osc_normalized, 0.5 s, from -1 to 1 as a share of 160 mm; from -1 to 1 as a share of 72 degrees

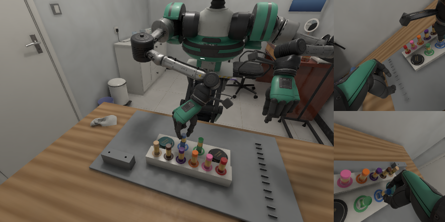R 518 -21 881, 2 0 -100, 69 -73 1, 8, tips 16 30 124, 15 62 126, 7 45 62, -10 43 56, -22 42 51. L 426 243 971, -1 -1 -100, -100 -1 1, 15, tips 15 -26 125, 16 -68 126, 6 -43 74, -10 -40 66, -21 -39 60. Base. Camera 928 51 1292, -77 -26 -59, -32 95 0

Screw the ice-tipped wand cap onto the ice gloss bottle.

[0.005, 0.003, 0.000, 0.000, -0.003, 0.083, 0.68, -0.004, -0.031, 0.002, -0.001, 0.032, 0.003, 0.000, 0.000, 0.013, 0.001, -0.008, 0.008, 0.000, 0.000, 0.000, 0.000, 0.000, 0.000, 0.000, 0.000, 0.000, 0.69, 0.000, 0.000, 0.000, 0.000, 0.000, 0.000, 0.000, 0.000, 0.000, 0.000, 0.000, 0.000, 0.000, 0.000, 0.000, 0.000, 0.000, 0.000]
